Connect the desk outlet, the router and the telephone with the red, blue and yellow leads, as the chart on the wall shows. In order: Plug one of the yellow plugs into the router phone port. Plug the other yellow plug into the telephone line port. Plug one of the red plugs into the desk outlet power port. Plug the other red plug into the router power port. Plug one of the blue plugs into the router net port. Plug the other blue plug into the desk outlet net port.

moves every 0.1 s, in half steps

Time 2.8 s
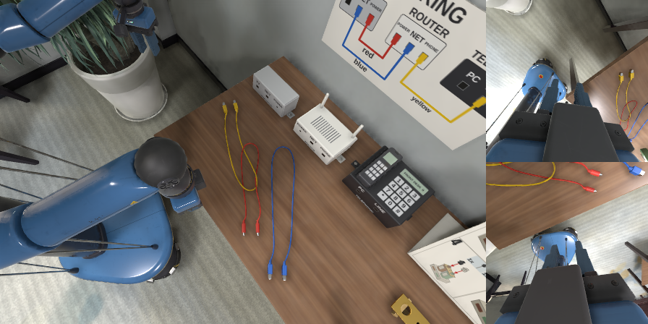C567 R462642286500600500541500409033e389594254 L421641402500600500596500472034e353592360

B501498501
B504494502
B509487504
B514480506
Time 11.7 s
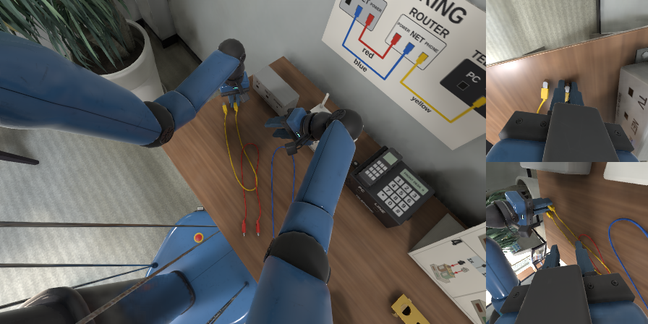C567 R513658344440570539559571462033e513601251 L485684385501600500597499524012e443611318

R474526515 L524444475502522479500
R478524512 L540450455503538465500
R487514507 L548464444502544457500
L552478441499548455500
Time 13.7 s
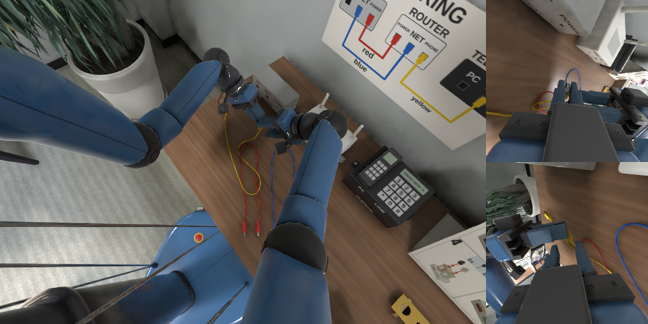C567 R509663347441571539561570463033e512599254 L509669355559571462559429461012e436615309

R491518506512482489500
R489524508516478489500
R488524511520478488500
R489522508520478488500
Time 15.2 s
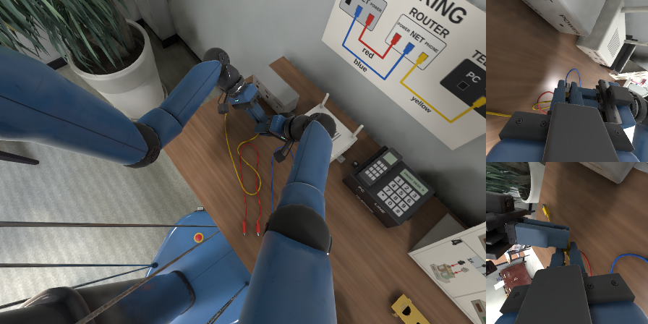C567 R505671350441571538575566494014e513595260 L509669355559571462559429461012e436615309

hold
hold
hold
L500498500
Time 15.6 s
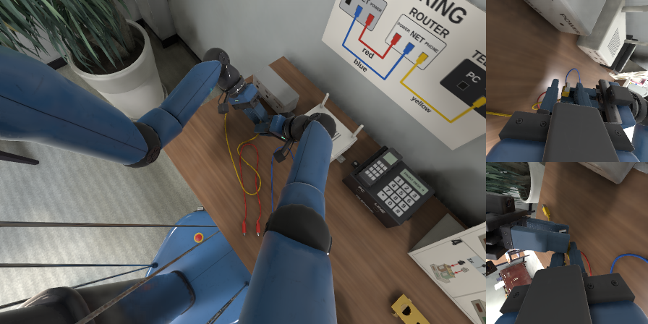C567 R505671350441571539575566494014e513595260 L509669355559571461559429461033e436615309

hold
L491490506
L477472517
R509502494495506495500 L458466535506490509500
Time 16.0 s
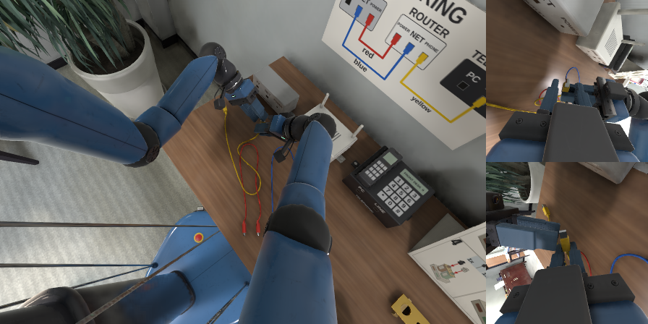C567 R505671350441571539575566493014e513595260 L506665358559571462560430462033e435615309

R525502481489516488500 L441476552512474522500
R544502465482528479500 L436496557515460534500
R561504449474538472500 L439514553516454542500
R570504441469542469500 L442524548513452546500
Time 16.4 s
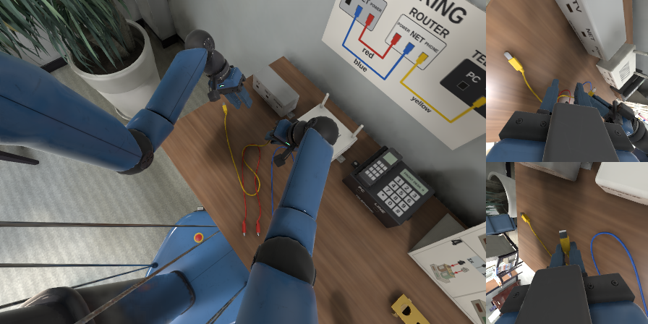C567 R516672341464585537580549465014e508604249 L492665370545588487585453477033e432616305

R575506436463544469500 L442528548510450549500
R575506436460542471500 L442528548506452550500
R575504436458542474500 L442526546501452549500
R576512440457540478500 L449522539498456543500
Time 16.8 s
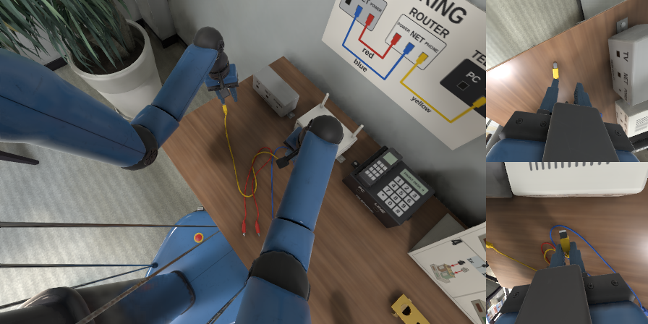C567 R532673327491598517570518431014e506607243 L480671380513599501599487510033e434615308

R578526452460534481500 L461514528498466533500
R568532474471524487500 L474508515498480521500
R549526502487510494500 L489504506498492511500
R531516514
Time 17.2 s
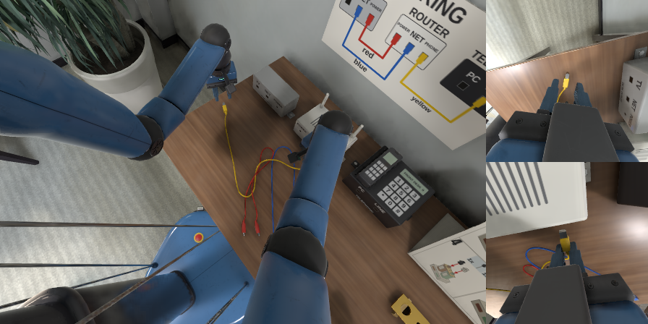C567 R546679323500600500560500420014e512600252 L475673383500600500597500523033e437614312

L500500498500500500500
R500500502 L500500498
hold
hold
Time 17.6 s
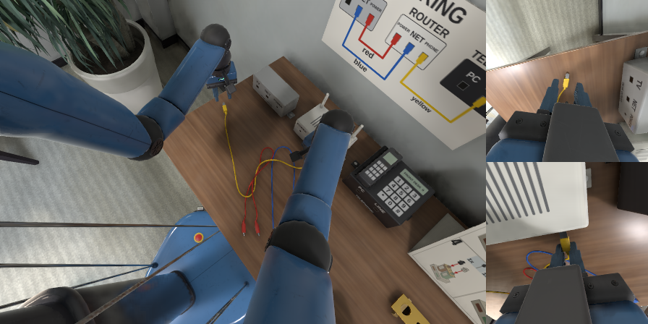C567 R546680324500600500560500420014e513599255 L475673383500600500597500523033e437614312

hold
hold
R502500500
R506500497
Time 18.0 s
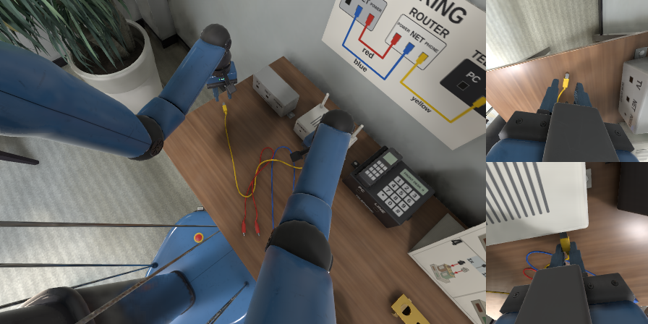C567 R547680324500600500560500420014e513599255 L475673383500600500597500523033e437614312

R509498494
R510498498
R511500504
R510500508
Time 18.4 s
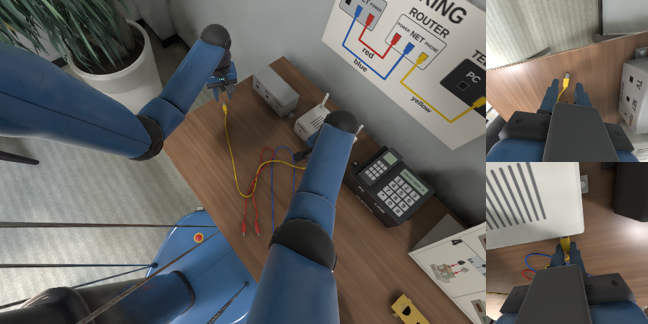C567 R549680324500600500560500420014e515598255 L475673383500600500597500523033e437614312

R510500508
R509500506
R510498508
R512498510
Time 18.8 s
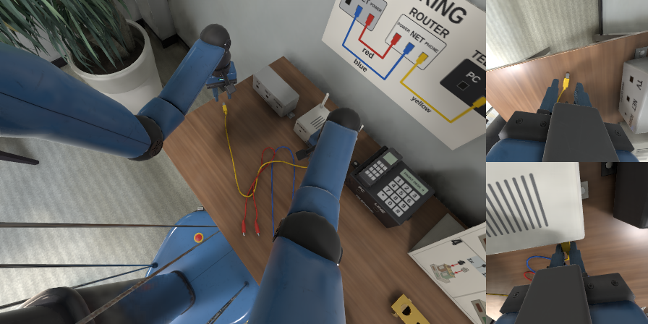C567 R550680325499600500560500420014e516595258 L475673383500600500597500523033e437614312

R512500510500500498500
R514500511
R517500513
R517500513
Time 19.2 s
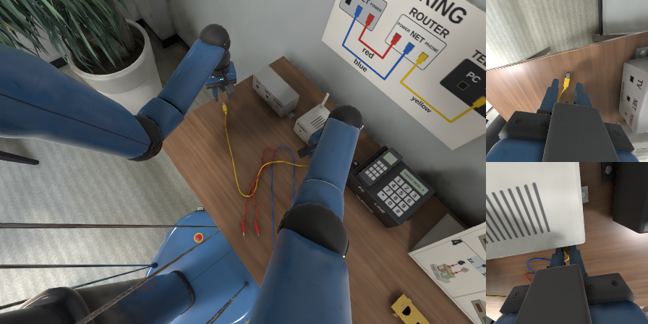C567 R551680326499600499560499420014e518592261 L475672383500600500597500523033e437614312

R517500515
R502502502500500500500
R502500502502500498500
hold
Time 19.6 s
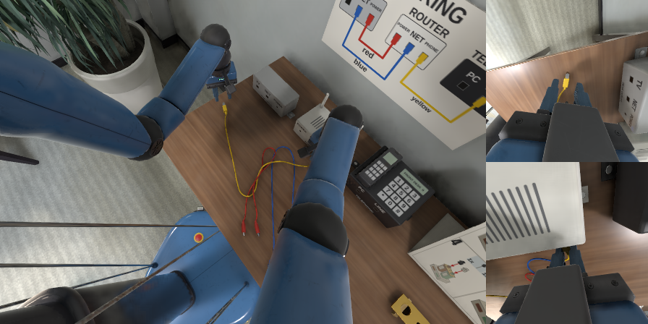C567 R551680326499600498560499420014e518592260 L475673383500600500597500523033e437614312

R503500504502500500500
hold
hold
R503500504502500498500
